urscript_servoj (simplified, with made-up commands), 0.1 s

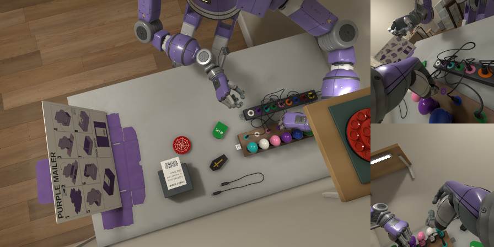R joints 50 3 -75 102 -39 -33 121, 371 294 220, 11 95 -30, 89 4 46, 10, tips 18 29 107, 18 65 108, 6 43 74, -10 41 66. L joints 17 76 -7 70 123 -82 -113, 344 492 82, 11 -7 -99, -12 99 -8, 0, tips 15 -35 124, 16 -54 126, 6 -45 63, -11 -44 55. Torso joints 467. Base. Camera 746 213 1181, -22 -9 -97, -40 92 1
right: servoj([0.8797, 0.0454, -1.3134, 1.7867, -0.6822, -0.5743, 2.1122])
right: rq_move(229)
right: set_thumb([0.018, 0.029, 0.107])
right: set_index([0.018, 0.065, 0.108])
right: set_middle([0.006, 0.043, 0.074])
right: set_ring([-0.010, 0.041, 0.066])
left: servoj([0.2882, 1.3192, -0.1151, 1.2132, 2.1387, -1.4260, -1.9670])
left: rq_move(255)
left: set_thumb([0.015, -0.035, 0.124])
left: set_index([0.016, -0.054, 0.126])
left: set_middle([0.006, -0.045, 0.063])
left: set_ring([-0.011, -0.044, 0.055])
set_torso([0.467])
set_base([0.000, 0.000, 0.0000])

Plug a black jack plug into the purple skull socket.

right: servoj([0.8804, 0.0467, -1.3137, 1.7865, -0.6812, -0.5724, 2.1119])
right: rq_move(228)
right: set_middle([0.006, 0.043, 0.075])
right: set_ring([-0.010, 0.040, 0.065])
left: servoj([0.3088, 1.2991, -0.1306, 1.1980, 2.1144, -1.4255, -1.9742])
left: set_thumb([0.017, -0.051, 0.118])
left: set_index([0.019, -0.038, 0.118])
set_base([0.000, 0.000, 0.0002])
